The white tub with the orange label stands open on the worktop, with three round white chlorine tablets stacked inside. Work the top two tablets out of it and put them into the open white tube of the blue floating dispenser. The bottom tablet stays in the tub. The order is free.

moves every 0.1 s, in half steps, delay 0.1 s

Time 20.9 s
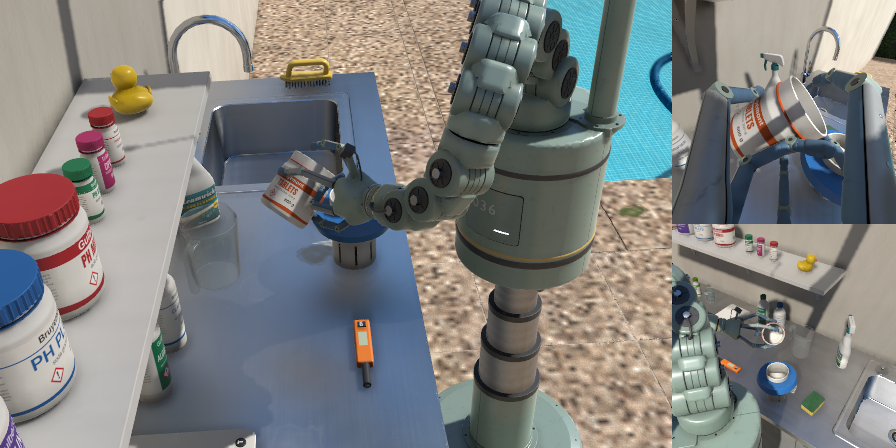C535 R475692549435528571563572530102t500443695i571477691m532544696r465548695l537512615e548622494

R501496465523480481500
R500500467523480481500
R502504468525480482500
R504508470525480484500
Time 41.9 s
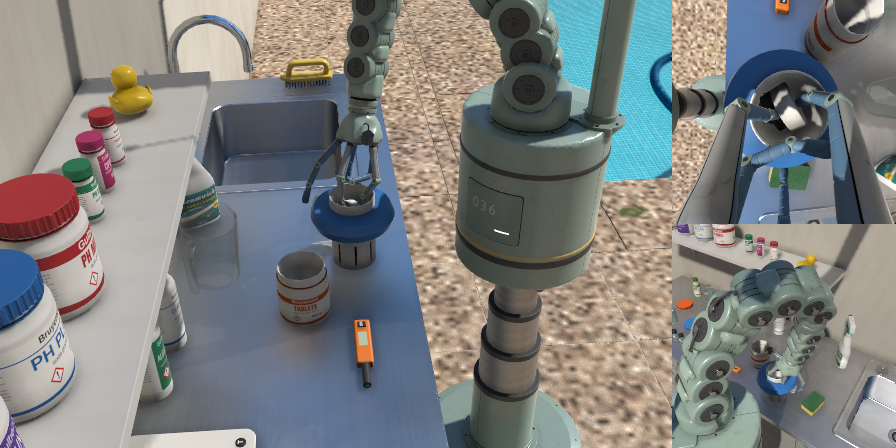C535 R497724582487594469430513570123t500484692i535489696m559581691r449570692l537512615e520600619

hold
hold
Rt500500499
hold
hold
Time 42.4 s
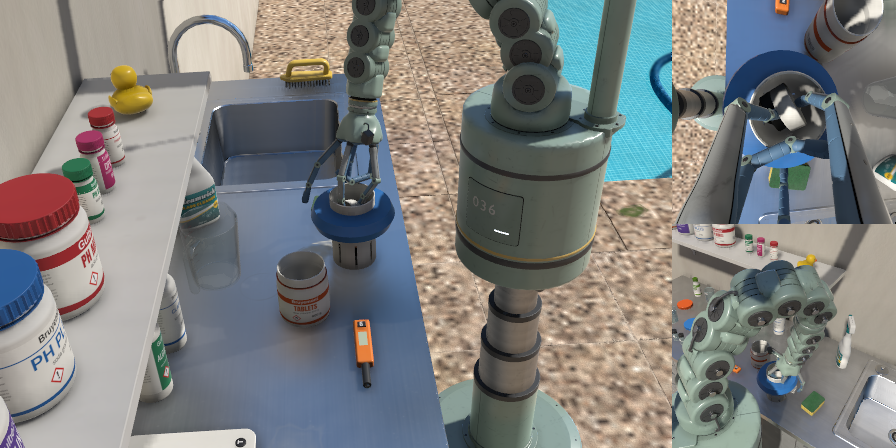C535 R497724582486594468430514570123t500484691i534489696m559581691r449570692l537512615e520600619

hold
R501498502
R501494502
R503492503
R504490501
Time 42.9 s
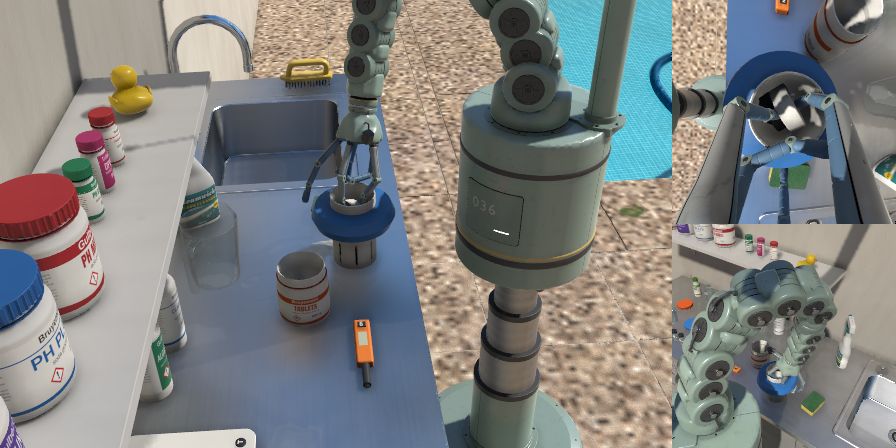C535 R497723582486594469430513570123t500484691i533489696m559581691r449570692l537512615e520600619

R504486501t500500501
R505482503
R507480504t500501501
R505482503t500502501
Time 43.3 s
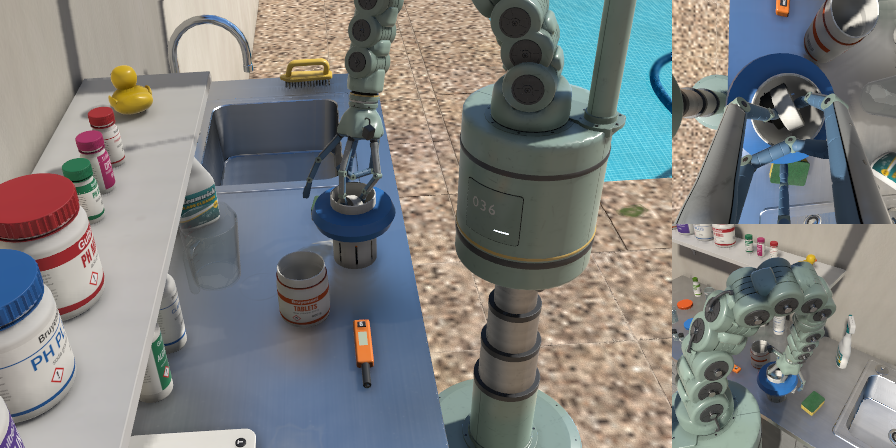C535 R498720583486594469430513570123t500484692i533489696m559581691r449570692l537512615e523596619

R502488500t500503500
Rt500503498
R500498500
hold
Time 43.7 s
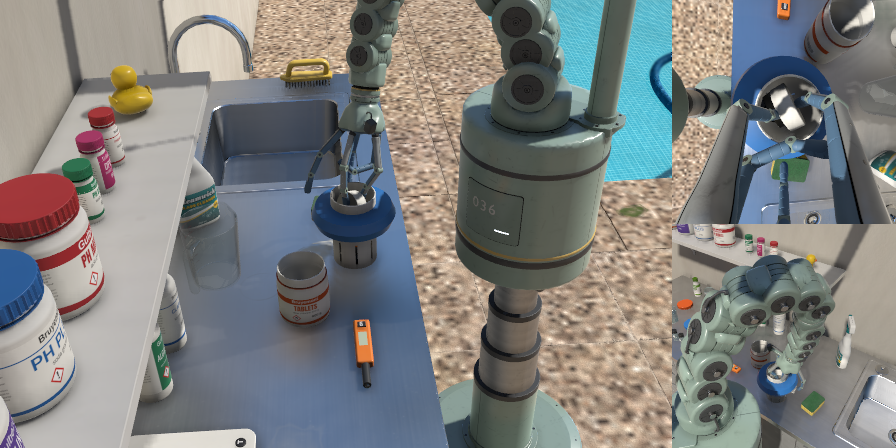C535 R498718583487594469430513570122t500486692i533489697m559581691r449570692l537512615e523595618

hold
R500490502
R500482502
R498476500
